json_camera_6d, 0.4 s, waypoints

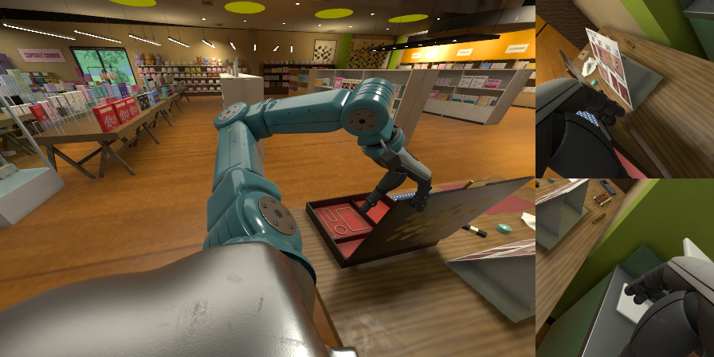R 347 179 74, 0 85 52, 100 -4 6, 96, tips 15 -12 123, 21 106 124, 4 106 125. L 263 59 378, 0 85 52, -100 4 -6, 96, tips 15 12 123, 21 -106 124, 4 -106 125. Base. Head 86 31. Camera 1418, 0 -85 -52
{"right": {"position": [0.347, 0.179, 0.074], "rotation": [-0.074, -0.520, 0.851, 0.997, -0.038, 0.063], "gripper": 0.096, "thumb": [0.015, -0.012, 0.123], "index": [0.021, 0.106, 0.124], "middle": [0.004, 0.106, 0.125]}, "left": {"position": [0.263, 0.059, 0.378], "rotation": [0.071, 0.520, -0.851, -0.998, 0.037, -0.060], "gripper": 0.096, "thumb": [0.015, 0.012, 0.123], "index": [0.021, -0.106, 0.124], "middle": [0.004, -0.106, 0.125]}, "base": [0.000, 0.000, 0.000], "head": [1.498, 0.548]}

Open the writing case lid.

{"right": {"position": [0.347, 0.179, 0.074], "rotation": [-0.074, -0.520, 0.851, 0.997, -0.038, 0.063], "gripper": 0.096, "thumb": [0.015, -0.012, 0.123], "index": [0.021, 0.106, 0.124], "middle": [0.004, 0.106, 0.125]}, "left": {"position": [0.263, 0.059, 0.378], "rotation": [0.073, 0.520, -0.851, -0.997, 0.038, -0.062], "gripper": 0.096, "thumb": [0.015, 0.012, 0.123], "index": [0.021, -0.106, 0.124], "middle": [0.004, -0.106, 0.125]}, "base": [-0.003, 0.009, 0.000], "head": [1.498, 0.548]}
